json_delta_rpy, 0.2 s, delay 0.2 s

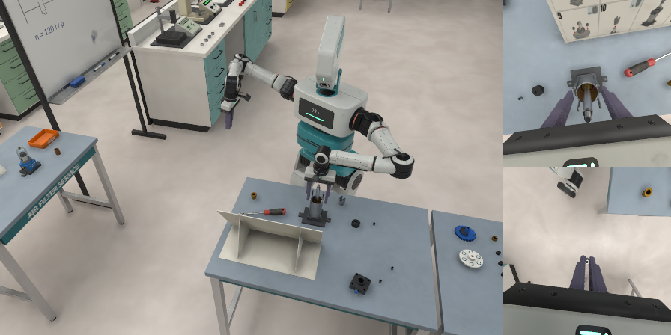R 374 -373 260, 5 -13 -99, 92 39 0, 9. L 373 214 133, 0 0 -100, 48 -88 0, 69. Base. Camera 1392 861 1348, -52 -55 -65, -71 71 -3

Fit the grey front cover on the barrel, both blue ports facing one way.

{"right": {"grip": 0.00}, "left": {"position": {"x": 0.7, "y": 1.6, "z": 42.5}}}
